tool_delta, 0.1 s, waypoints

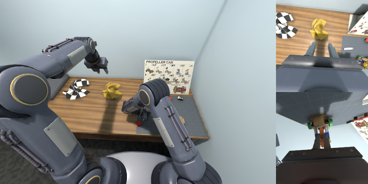R 136 643 352, 91 42 -3, 7 -8 99, 10. L -225 397 528, 2 91 41, 100 0 -5, 43. Base. Camera 728, 0 75 67, 100 0 0

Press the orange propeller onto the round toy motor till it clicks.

R498499506500500500497 L500500500500500500500 B500500500
